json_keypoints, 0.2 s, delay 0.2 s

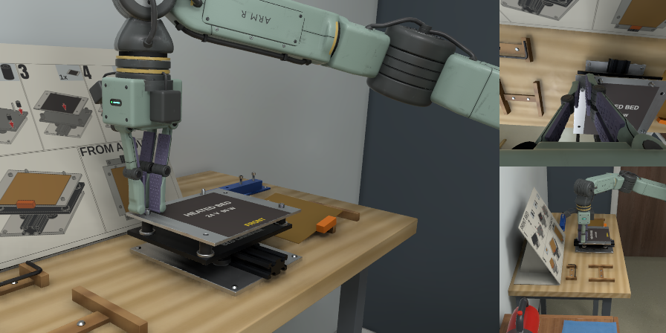R 445 613 84, 0 0 -100, 68 -73 0, 9. Base. Camera -159 628 259, 95 -24 -21, -23 -97 5
{"arm": {"points": [445.0, 613.5, 204.3, 435.0, 624.1, 84.3, 454.6, 602.8, 84.3]}, "base": [0.0, 0.0, 0.000]}

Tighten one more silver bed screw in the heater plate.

{"arm": {"points": [439.2, 614.9, 204.4, 418.7, 613.8, 84.4, 460.0, 616.3, 84.4]}}
